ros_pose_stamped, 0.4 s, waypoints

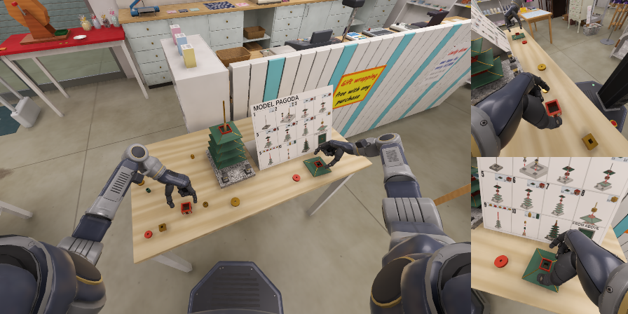R 586 -384 61, -16 47 -87, 95 32 0, 45, tips 15 6 124, 15 87 126, 6 44 74, -10 40 66, -21 39 60. L 369 200 65, -49 -12 -87, -23 97 0, 47, tips 15 -5 124, 15 -89 126, 6 -44 74, -10 -40 66, -22 -39 60. Base. Camera 109 1 680, 61 1 -79, 1 -100 0
right_pose: {position: {x: 0.5859, y: -0.3835, z: 0.0613}, orientation: {x: -0.566, y: -0.783, z: -0.150, w: 0.210}}
right_gripper: {position: 0.0449}
right_thumb: {thumb_x: 0.0152, thumb_y: 0.0056, thumb_z: 0.1243}
right_index: {index_x: 0.0147, index_y: 0.0874, index_z: 0.1256}
right_middle: {middle_x: 0.0061, middle_y: 0.0437, middle_z: 0.0740}
right_ring: {ring_x: -0.0097, ring_y: 0.0400, ring_z: 0.0660}
right_little: {little_x: -0.0210, little_y: 0.0387, little_z: 0.0598}
left_pose: {position: {x: 0.3685, y: 0.2002, z: 0.0651}, orientation: {x: 0.114, y: -0.959, z: 0.030, w: 0.258}}
left_gripper: {position: 0.0465}
left_thumb: {thumb_x: 0.0150, thumb_y: -0.0047, thumb_z: 0.1243}
left_index: {index_x: 0.0149, index_y: -0.0888, index_z: 0.1258}
left_middle: {middle_x: 0.0064, middle_y: -0.0435, middle_z: 0.0742}
left_ring: {ring_x: -0.0098, ring_y: -0.0404, ring_z: 0.0658}
left_little: {little_x: -0.0217, little_y: -0.0391, little_z: 0.0598}
base: {forward: 0.0000, left: 0.0000, turn_left: 0.000}

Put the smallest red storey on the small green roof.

right_pose: {position: {x: 0.5859, y: -0.3838, z: 0.0613}, orientation: {x: -0.566, y: -0.783, z: -0.150, w: 0.210}}
right_thumb: {thumb_x: 0.0152, thumb_y: 0.0057, thumb_z: 0.1243}
right_index: {index_x: 0.0154, index_y: 0.0876, index_z: 0.1256}
right_middle: {middle_x: 0.0062, middle_y: 0.0436, middle_z: 0.0738}
right_ring: {ring_x: -0.0097, ring_y: 0.0400, ring_z: 0.0659}
right_little: {little_x: -0.0207, little_y: 0.0387, little_z: 0.0598}
left_pose: {position: {x: 0.3683, y: 0.1996, z: 0.0602}, orientation: {x: 0.114, y: -0.959, z: 0.029, w: 0.259}}
left_gripper: {position: 0.0466}
left_thumb: {thumb_x: 0.0150, thumb_y: -0.0048, thumb_z: 0.1243}
left_index: {index_x: 0.0149, index_y: -0.0890, index_z: 0.1258}
left_middle: {middle_x: 0.0064, middle_y: -0.0435, middle_z: 0.0743}
left_ring: {ring_x: -0.0098, ring_y: -0.0401, ring_z: 0.0652}
left_little: {little_x: -0.0215, little_y: -0.0391, little_z: 0.0599}
base: {forward: 0.0003, left: -0.0002, turn_left: 0.000}
